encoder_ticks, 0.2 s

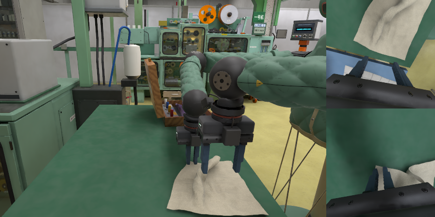R joints 91 8 -99 93 -90 81 -8, 704 205 14, 0 -1 -100, -100 -4 0, 14. L joints 113 69 -112 114 96 -86 -44, 680 428 132, 0 0 -100, -100 -4 0, 66. Torso joints 551. Base. Camera 838 861 414, -5 -95 -31, -100 4 2
3084,2144,923,3107,1026,2973,1962,14,3338,2838,768,3349,3145,1071,1542,66,551,0,0,2048

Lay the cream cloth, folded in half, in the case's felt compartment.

3084,2143,917,3069,1033,2967,1926,14,3337,2836,768,3347,3146,1071,1541,66,551,0,0,2048
